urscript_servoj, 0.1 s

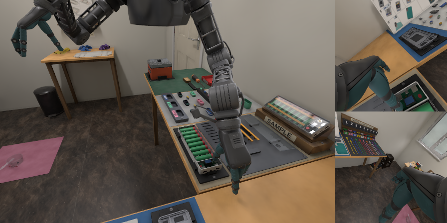R joints 49 18 -50 111 22 -104 54, 530 -35 313, 0 0 -100, 100 0 0, 96, tips 15 -12 123, 21 106 124, 4 106 125, -13 107 122. L joints -20 21 34 100 9 -65 35, 327 630 29, -3 -5 -100, -51 -86 6, 67, tips 14 11 123, 15 -99 125, 7 -43 74, -10 -40 65. Torso joints 457. Base. Camera 659 715 431, -61 -58 -53, -69 73 0
servoj([0.8558, 0.3160, -0.8657, 1.9427, 0.3761, -1.8218, 0.9482]) # right
rq_move(0) # right
set_thumb([0.015, -0.012, 0.123]) # right
set_index([0.021, 0.106, 0.124]) # right
set_middle([0.004, 0.106, 0.125]) # right
set_ring([-0.013, 0.107, 0.122]) # right
servoj([-0.3539, 0.3646, 0.6016, 1.7396, 0.1598, -1.1299, 0.6177]) # left
rq_move(77) # left
set_thumb([0.014, 0.011, 0.123]) # left
set_index([0.015, -0.099, 0.125]) # left
set_middle([0.007, -0.043, 0.074]) # left
set_ring([-0.010, -0.040, 0.065]) # left
set_torso([0.457])
set_base([0.000, 0.000, 0.0000])

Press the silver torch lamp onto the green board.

servoj([0.8532, 0.3217, -0.8638, 1.9500, 0.3785, -1.8254, 0.9472]) # right
servoj([-0.3578, 0.3451, 0.5872, 1.7120, 0.1382, -1.0873, 0.6250]) # left
rq_move(105) # left
set_thumb([0.015, 0.005, 0.125]) # left
set_ring([-0.010, -0.040, 0.066]) # left
set_base([0.000, 0.000, 0.0002])
